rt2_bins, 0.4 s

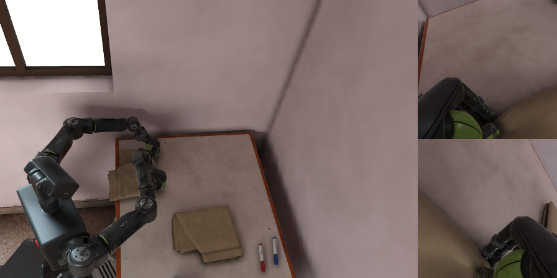R 521 71 20, -21 -17 -96, 92 -38 -14, 3, tips 13 34 124, 20 53 126, 4 51 126, -13 48 121, -28 49 109. L 593 248 22, -20 -30 -93, -92 39 7, 1, tips 18 -38 124, 21 -55 127, 3 -53 126, -13 -49 122, -28 -49 110. Base. Camera -2 -800 1673, 44 47 -77, 82 -56 13

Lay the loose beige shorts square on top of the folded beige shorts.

0 128 128 134 129 130 128 254 128 128 128 128 127 128 128 127 128 128 128 128 128 128 128 128 129 133 132 134 128 255 128 127 128 128 129 127 128 128 128 128 128 128 128 128 128 128 128 128
